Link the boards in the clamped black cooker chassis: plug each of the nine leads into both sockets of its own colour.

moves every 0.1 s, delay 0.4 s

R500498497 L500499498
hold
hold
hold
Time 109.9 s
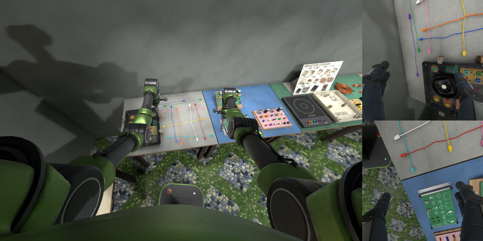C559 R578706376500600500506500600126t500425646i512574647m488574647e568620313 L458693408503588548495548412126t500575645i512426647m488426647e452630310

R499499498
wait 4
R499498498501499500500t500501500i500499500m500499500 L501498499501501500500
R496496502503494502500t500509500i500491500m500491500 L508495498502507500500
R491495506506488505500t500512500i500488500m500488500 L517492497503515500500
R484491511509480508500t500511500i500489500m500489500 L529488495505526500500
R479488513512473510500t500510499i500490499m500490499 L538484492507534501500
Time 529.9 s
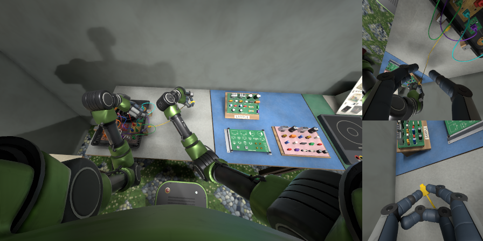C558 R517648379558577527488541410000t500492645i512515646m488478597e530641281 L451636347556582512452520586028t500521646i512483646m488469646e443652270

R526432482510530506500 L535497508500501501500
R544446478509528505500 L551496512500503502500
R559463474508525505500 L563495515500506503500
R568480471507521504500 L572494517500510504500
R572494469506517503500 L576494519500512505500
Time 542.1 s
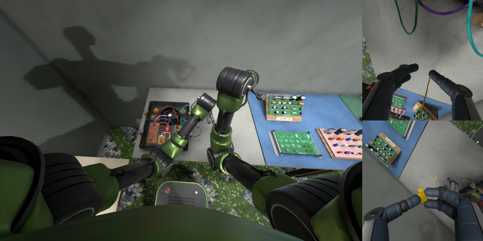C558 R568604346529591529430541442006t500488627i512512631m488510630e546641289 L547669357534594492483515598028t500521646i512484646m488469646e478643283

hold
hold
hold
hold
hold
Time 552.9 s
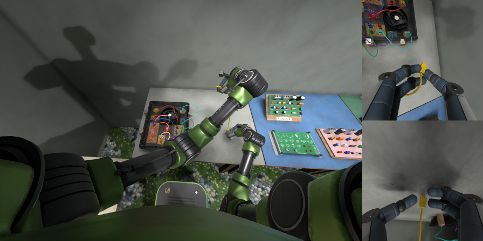C558 R584695348459584536434500425020t500481629i512518631m488518631e556655237 L555618376475586544526463589000t500510647i512489644m488501639e505621291

R506475492495504500500
R502461494486511499500
R496453498480519498500
R491453502478526497500
R489459504482526496500
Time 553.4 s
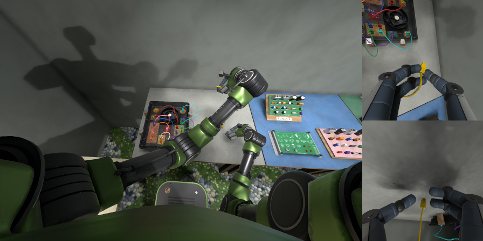C558 R585694347460584536434500425023t500479630i512520631m488520631e556655237 L555618376475586543526463589000t500510647i512489644m488501639e505621291

R490468505489522497500
R492478503494514498500
R496488501
hold
R499498499
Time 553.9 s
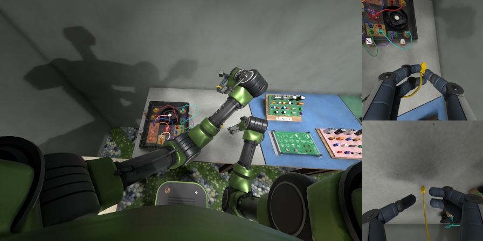C558 R584678346470592524417487446023t500479630i512520631m488520631e560654247 L555618376475586543526463589000t500510647i512489644m488501639e505621291

hold
hold
hold
Rt500503502i500497501m500497501
hold
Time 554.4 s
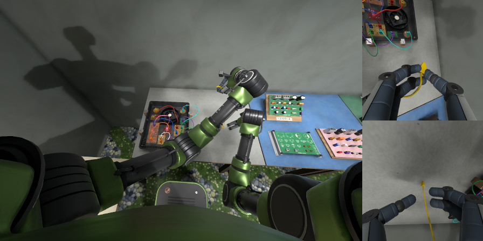C558 R583672347474594522411486457023t500479630i512520631m488520631e561654252 L555618375475586544526463589000t500510647i512489644m488501639e505621291

Rt500503502m500497501
Rt500503502i500497501m500497501
Rt500503502i500497501m500497501
Rt500503502i500497501m500498501
Rt500503502i500497501m500499502
Rt500503502i500497501m500500502
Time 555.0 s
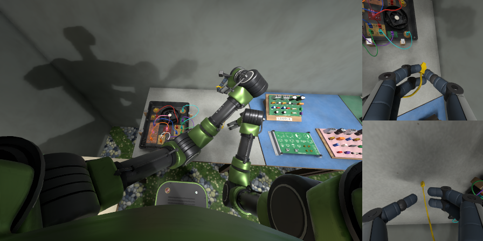C558 R583672347474594522411486457018t500482632i512517631m488517632e561654251 L555618375475586543526463589000t500510647i512489644m488501639e505621291

Rt500502502i500497501m500501502
Rt500500503i500497501m500502502
Rt500498503i500497501m500502502
Rt500497503i500497501m500502502
Rt500497503i500497501m500502502
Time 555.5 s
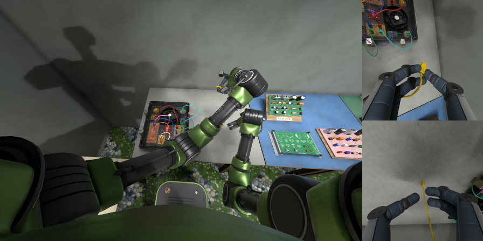C558 R583672347474594522411486457011t500486635i512513633m488515634e561654251 L555618375475586543526463589000t500510647i512489644m488501639e505621291

Rt500497503i500497501m500502502
Rt500497503i500497501m500502502
Rt500496503i500497501m500502502
Rt500496503i500497501m500502502
Rt500496503i500499502m500502502
Rt500496503m500502502
Rt500496502i500501502m500502502
Ri500502502m500502502
Ri500502502m500502502
Ri500502502m500503502
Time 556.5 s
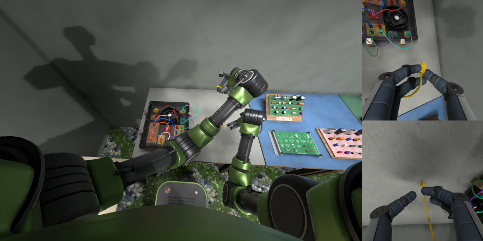C558 R583672347474594522411486457019t500478644i512506637m488521640e561654251 L555618375475586543526463589000t500510647i512489644m488501639e505621291

Ri500502502
Ri500502502m500503502
Ri500502502
Ri500502502m500503501
Ri500502502m500503501
R499500500i500506505m500504502
R498509503502497503500
R497520508504492508500
R496531512507485516500
R494537515510480521500
R492538517510481521500
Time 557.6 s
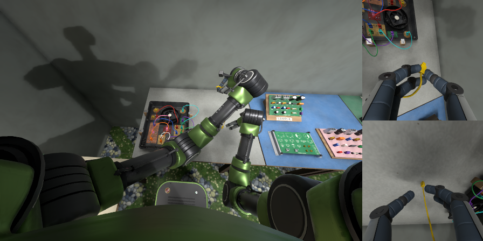C558 R583673347474594522411485457030t500475645i512514645m488530646e561654251 L555618375475586543526463589000t500510647i512489644m488501639e505621291

R489536518509485517500
R485526516505491510500
R483516512
R486507507
R492502503501500500500
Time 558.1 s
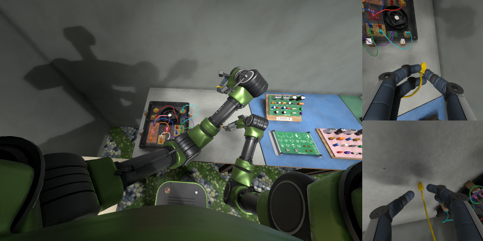C558 R580686353447582522429471436032t500475645i512516647m488531647e562654252 L555618376475586543526463589000t500510647i512489644m488501639e505621291

hold
hold
hold
R501499499498502501500
R503498500497504502500
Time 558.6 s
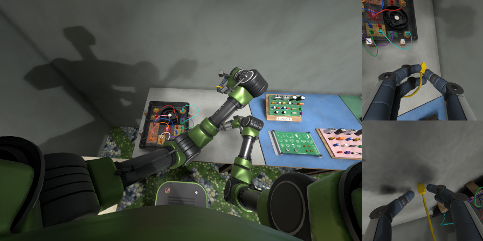C558 R575692358441578521434469431032t500475645i512516647m488531647e563654254 L555618375475586543526463589000t500510647i512489644m488501639e505621291

R503498500497504501500
hold
R500499499499501500500
hold
hold
hold
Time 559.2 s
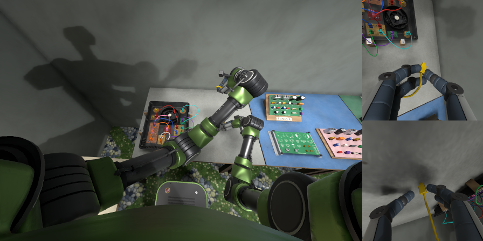C558 R576692358441577522432467434032t500475645i512516647m488531647e563654255 L555618375475586543526463589000t500510647i512489644m488501639e505621291

hold
Rt500519499i500481492m500486501
Rt500521497i500478490m500478494
Rt500521496i500479489m500477493
Rt500521493i500479487m500478491
Rt500525491m500482494
Rm500486496
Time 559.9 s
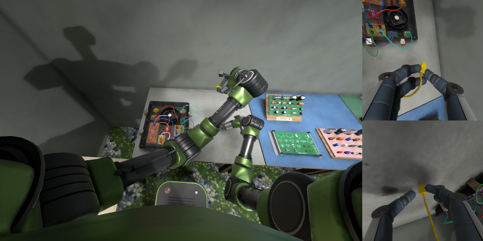C558 R576692358441578522432466435027t500477646i512514646m488530647e564654255 L555618375475586543526463589000t500510647i512489644m488501639e505621291

Rt500522491m500492497
Rt500520491i500476486
hold
hold
R492486501 L488499499
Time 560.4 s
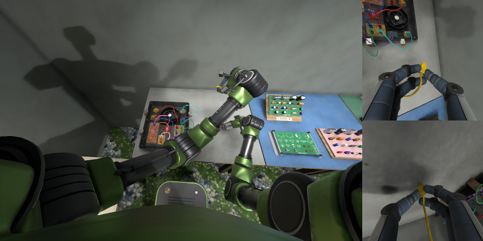C558 R576692358441578522432466435000t500489647i512510644m488498638e564654255 L555618375475586543526463589000t500510647i512489644m488501639e505621291

R484472504 L475500500
R474454508 L459501501499500499500
R467442510500499500500 L447502501499499498500
R461435513501498499500 L440501501498497495500
R458434516 L438501501497495493500
R453438520502497498500 L438501501496494490500
R449443524502496498500 L438501501495493489500
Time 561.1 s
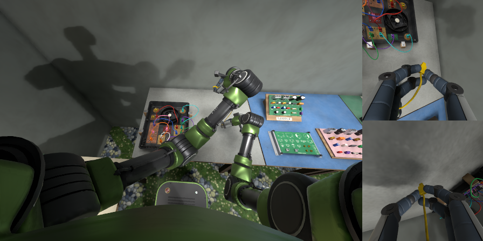C558 R571684359441578522432466435000t500489647i512510644m488498638e563653256 L548618376475587543526463589000t500510647i512489644m488501639e501625291

R444450529502496498500 L437501502495492488500
R440456532502496498500 L437502502495492487500
R436463534502496498500 L437503502494491486500
R434468535503496498500 L437503501494491485500
R431473533503496497500 L437505501493490484500
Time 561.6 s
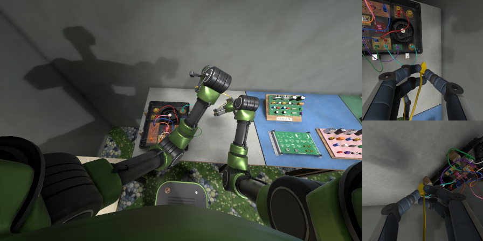C558 R554658367442579521433469432000t500489647i512510644m488498638e562651268 L523619376482591538516465592000t500510647i512489644m488502638e488633292

R429477530503495497500 L438506501493490484500
R426481526503495497500 L438509501493490484500
R424484521503495497500 L438510501493490484500
R423488516503496498500 L439512501493490483500
R422490511503496498500 L439513501494490483500
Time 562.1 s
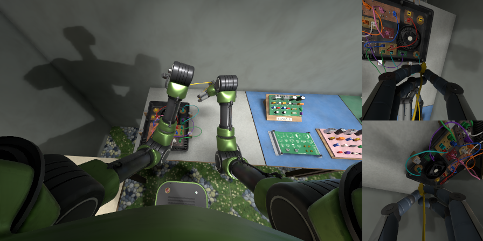C558 R528643381444580520436473428000t500489647i512510644m488498638e554643286 L498621377498596529497471596000t500510647i512489644m488502638e473638294

R421493508503496498500 L440515501494490484500
R420495505503496497500 L441517501493490484500
R420500504503496497500 L442518501493490484500
R422505503502496498500 L442520501494490485500
R429519503502496498500 L442521501495491486500
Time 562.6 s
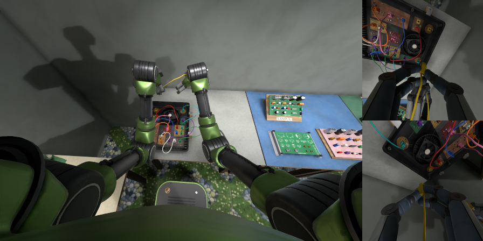C559 R499637390446582519440478423000t500489647i512510644m488498638e539634296 L475625378516596521479483596000t500510647i512489644m488502638e457641295

R440535502502497498500 L443521501495492487500
R461554501502497499500 L443521501495492487500
R482568499502498499500 L444521501496493488500
R500576498 L444521500496494490500
R510576498 L445520500497495493500
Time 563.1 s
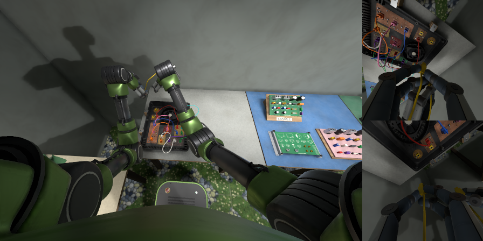C559 R463638393448583519444484419000t500489647i512510644m488498638e523624300 L448634378538591516462500592000t500510647i512489644m488502638e442643292

R511564498 L449518500498497495500
R508548498 L455517500499498498500
R505532498 L464513500
R503521499 L473509500
R503512499 L485505499
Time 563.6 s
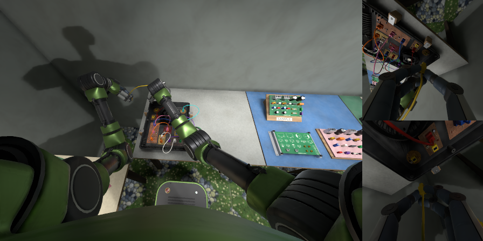C559 R453666393449584519447486417000t500489647i512510644m488498638e521626296 L424643379552584514454513588000t500510647i512489644m488502638e431643290

R502505499
hold
L501499499
hold
hold
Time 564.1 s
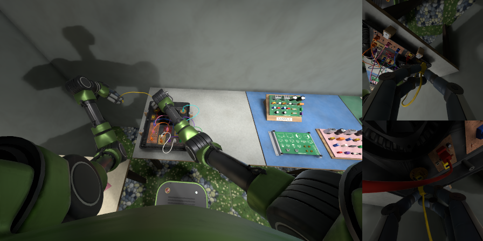C559 R455680393449584519446486417000t500489647i512510644m488498638e523628295 L410649379553583514453515587000t500510647i512489644m488502638e425641290

hold
hold
R502498499 L503498499
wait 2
L501499498500500499500
L501499498
hold
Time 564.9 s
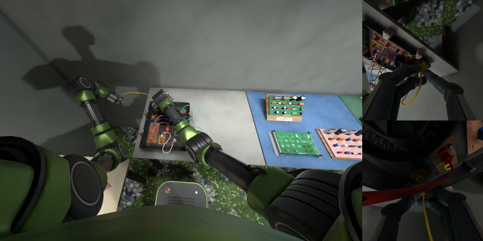C558 R456681393449584519446486417000t500489647i512510644m488498638e523628295 L409649380553584514453515587000t500510647i512489644m488502638e425641290

R501499498
R501501498
R501506498
R500508498
R499508498500502500500
R499505499501505500500
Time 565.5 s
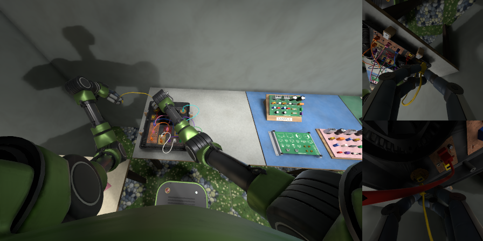C558 R456681393449584519446486417000t500489647i512510644m488498638e523628295 L409649379554583514453516587000t500510647i512489644m488502638e425641290

R499503499501507500500
R499502498500509500500
R500502498500510500500
R501502498500504500500
R501503499500493500500
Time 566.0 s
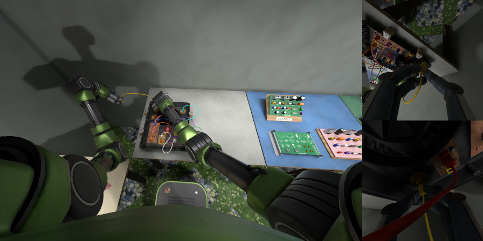C559 R455684393450584520445486418000t500489647i512510644m488498638e522628295 L409649379554583514453516587000t500510647i512489644m488502638e425641290

R502503500500484500500
R502503500500479500500
R502504500500486500500
R502505499500500500500 L501499500
R502507498500509500500
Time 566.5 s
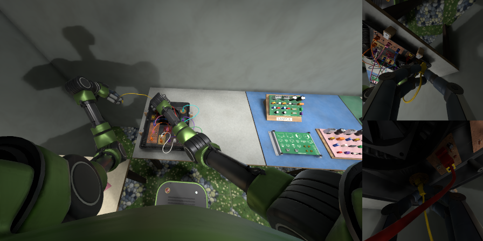C558 R455685393451584524439487422000t500489647i512510643m488497638e521628295 L409649379554583514453516587000t500510647i512489644m488502638e425641290

R501508498500509500500
R502510498
R502512498499500500500
R502514498
R502516498499498499500
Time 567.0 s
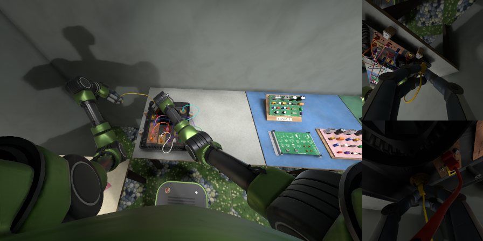C558 R455685393448584518449487415000t500490647i512510643m488497638e522628296 L409649380554583514453516587000t500510647i512489644m488502638e425641290

R503515497
R503514497
R502509498
R502503498
R502500498
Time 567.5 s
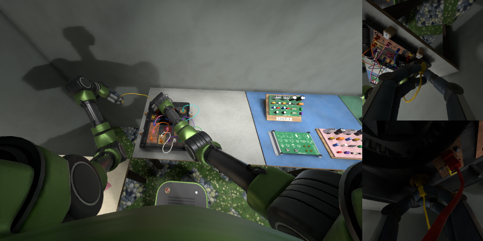C558 R454686394448583520446486417000t500490646i512510642m488498638e522627297 L409649380554583514453515587000t500510647i512489644m488502638e424641291

hold
R502501498500500500500
hold
R502501498
hold
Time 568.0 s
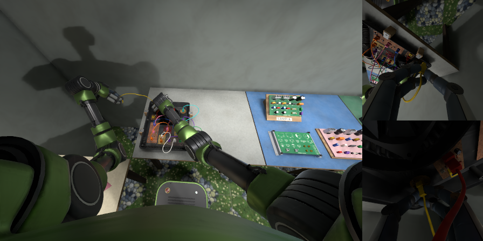C558 R455687393449584519447487416000t500490646i512510642m488498638e522627297 L409649380554583514453516587000t500510647i512489644m488502638e425641291

hold
R502499498
R502497498
hold
R502496499
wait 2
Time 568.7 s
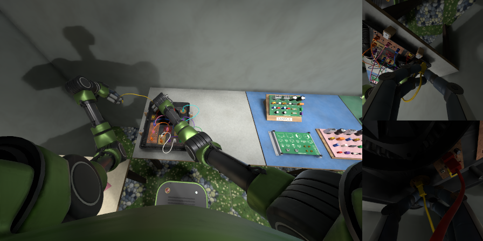C558 R455687393449584519447487417000t500490647i512510642m488497638e522628296 L409649380554583514453516587000t500510647i512489644m488502638e425641290

Rt500503498i500495497m500508507
Rt500484498i500511498m500521508
Rt500487496
Rt500489495i500510497m500518504
Rt500494499i500506501m500518502
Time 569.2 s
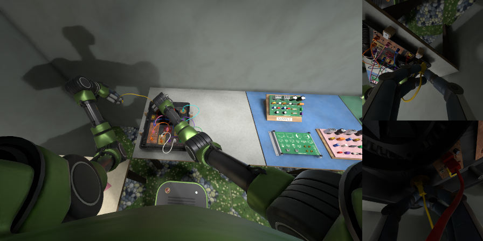C559 R455686393449584519447486417000t500489647i512510643m488497638e522628295 L409649379554583514453516587000t500510647i512489644m488502638e425641290

R500500498t500500502i500500504m500515501
Rt500502503i500494504
Rt500504502i500494503
Ri500497503
Ri500499502
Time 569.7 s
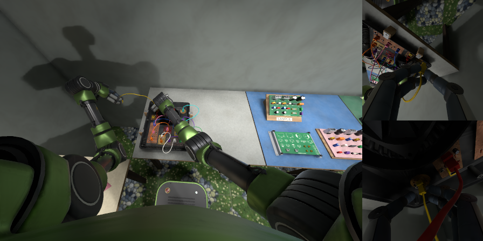C558 R455686393449584519447487417025t500477643i512520640m488518646e522628296 L409649379554583514453516587000t500510647i512489644m488502638e425641290

hold
hold
R500499499
R498499500
hold
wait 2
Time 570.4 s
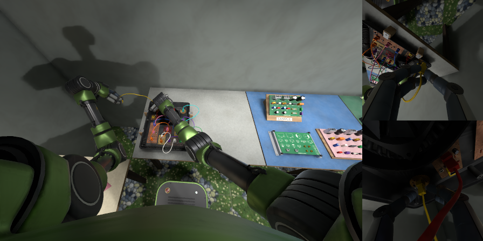C558 R455686393449584519447487417028t500479646i512516646m488531646e522628295 L409649379554583514453516587000t500510647i512489644m488502638e425641290

hold
Rt500519496i500480491m500486501
Ri500478489m500478494
Ri500478489m500477494
Rt500517494i500479488m500478491
Rt500521492m500482493
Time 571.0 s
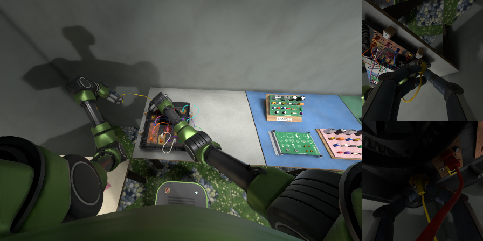C559 R454686393449584519447487416027t500479646i512516646m488531646e522627296 L409649379554583514453516587000t500510647i512489644m488502638e425641290

Rm500486495
Ri500478488
Rt500518492
hold
hold
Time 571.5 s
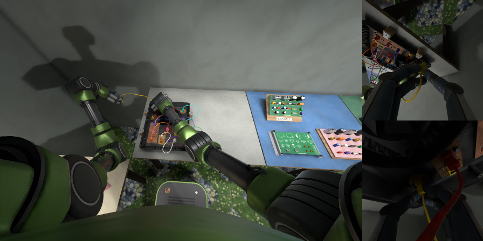C558 R454686393449584519447487417002t500489645i512510644m488506640e522627296 L409649379554583514453516587000t500510647i512489644m488502638e425641290

hold
R500501498500498500500
R501504498500497500500
R501507498500500500500
R501510498500505500500
R501514498500504500500
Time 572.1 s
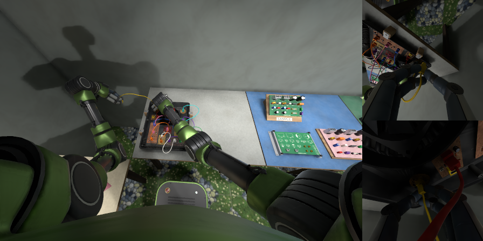C559 R454686393449584519447487416000t500490646i512511644m488498638e522627296 L409649379554583514453516587000t500510647i512489644m488502638e425641290

R501516498499500500500
R502516498
R503513498
R504505498
R505498498
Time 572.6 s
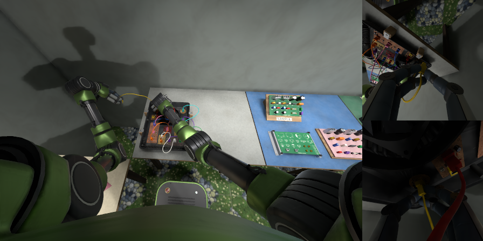C558 R454687394449583521445487417000t500491646i512511643m488498638e521627297 L409649380554583514453515587000t500510647i512489644m488502638e424641291

R505497498500500499500
hold
hold
hold
R504499498
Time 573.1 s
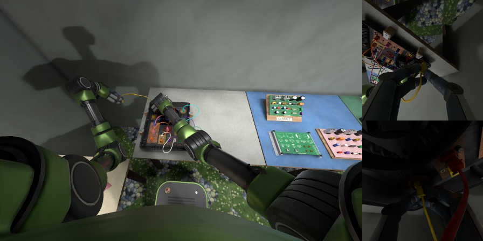C558 R454688393449584519447486417000t500491646i512510642m488498638e521626297 L409649380554583514453516587000t500510647i512489644m488502638e425641290

hold
hold
R504498498
R504497498
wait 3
Rt500486499i500512499m500520508
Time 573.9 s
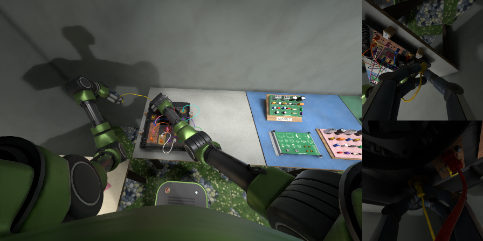C559 R454687393449584519447486416000t500491646i512510642m488498638e522627296 L409649379554583514453516587000t500510647i512489644m488502638e425641290

Rt500486498i500510498
R504498499t500488496i500510497m500520507
Rt500488499i500508501m500518503
Rt500498501i500501504m500516501
Rt500501502i500496504
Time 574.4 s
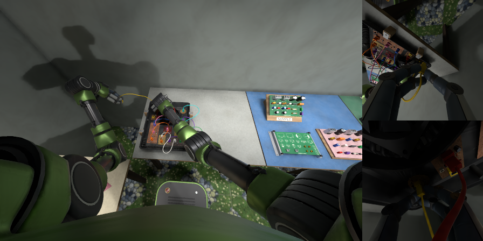C559 R454687393449584519447486416000t500490646i512510643m488498638e522627296 L409649379554583514453516587000t500510647i512489644m488502638e425641290

Rt500505501i500495503
Ri500496503
hold
hold
hold
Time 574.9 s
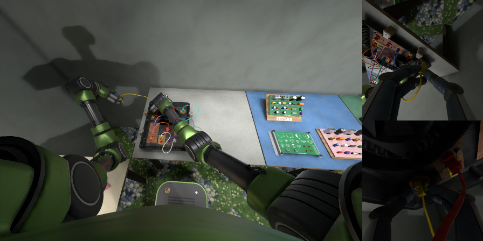C559 R454687393449584519447486417031t500476645i512520644m488528647e522627296 L409649379554583514453516587000t500510647i512489644m488502638e425641290

R509487498
R519472498
R530453497 L503499498
R537440497 L506500498
R539431496 L515503497
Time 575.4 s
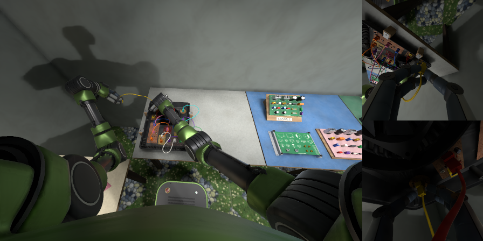C558 R454687393449584519447487417027t500479645i512516647m488531647e522627296 L409649379554583514453516587000t500510647i512489644m488502638e425641290

R540427496 L524506497
R540426496 L530509496500500499500
R541426496499500499500 L532510496500500498500
R543429494498501498500 L533511496500500497500
R548433492497503496500 L533512497500500497500
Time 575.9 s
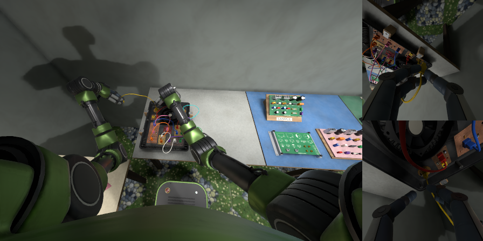C558 R467665392449584520446487417027t500479645i512516647m488531647e528633293 L412650379554583514453516587000t500510647i512489644m488502638e426642289

R556443486496504494500 L532513496500500497500
R563454481496506493500 L532515496500500497500
R570472475495507492500 L531516496500500496500
R573488470494507491500 L530518496500500496500
R575502467493508491500 L528520497500500497500
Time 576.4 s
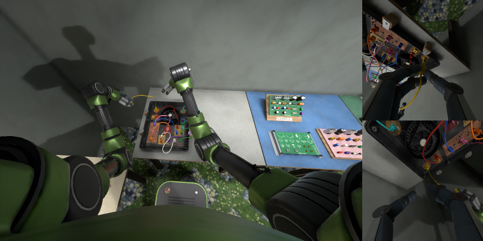C558 R485636390452585519444487418027t500479645i512516647m488531647e533631297 L425655378556581514454517587000t500510647i512489644m488502638e432645285

R575510466493508490500 L526522497500500497500
R574515466493508490500 L524524498
R574517465493508490500 L522526497500500498500
R574517465493508490500 L519525498
R575517465493508490500 L516524498
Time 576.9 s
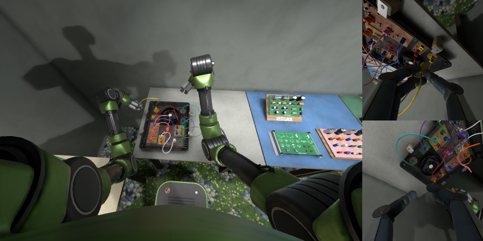C558 R515628379464592517435488425027t500479645i512516647m488531647e541634297 L437663377560579514455520587000t500510647i512489644m488502638e437648279

R574517466494507491500 L512521498
R573517466495506492500 L509519498
R568515468496505493500 L507516498
R560513471497504495500 L506513499
R548510477 L504510499
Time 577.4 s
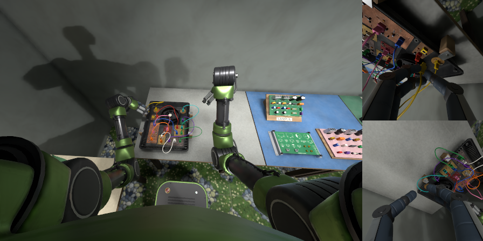C558 R546635365478597512425491434027t500479645i512516647m488531647e551641289 L445673377562577513455521587000t500510647i512489644m488502638e441650274

R535508483 L503507499
R521505489 L502504499
R510502494499500499500 L501502499
hold
hold
